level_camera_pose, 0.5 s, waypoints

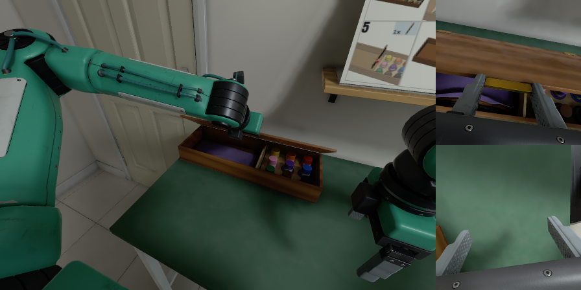R 250 313 150, 0 100 1, -42 1 -91, 100. L 82 274 453, 31 67 67, 91 0 -42, 60. Base. Head 22 36. Camera 462, 0 59 81, 100 0 0
R562578287500600501458501409100 L521568363531567567591500458060 B500500500 E500500

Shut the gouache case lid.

L518580358533564570590499457057
